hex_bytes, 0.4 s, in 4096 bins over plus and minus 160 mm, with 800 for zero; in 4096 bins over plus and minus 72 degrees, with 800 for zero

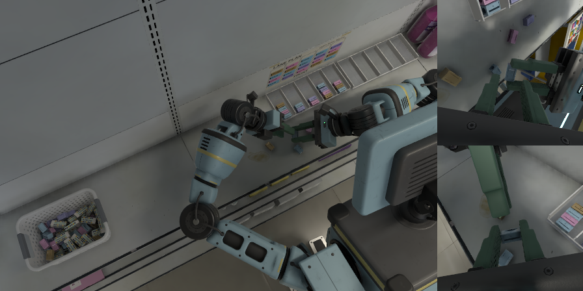R 254 1060 415, -76 65 4, 6 0 100, 28. L 218 1041 414, 76 65 -2, 65 -76 -6, 31. Base. Camera 2136, 1 94 34, 100 -1 0

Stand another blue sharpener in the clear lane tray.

73CAAD79D7776A09BECAF7B1801872953781BBBB88800800800
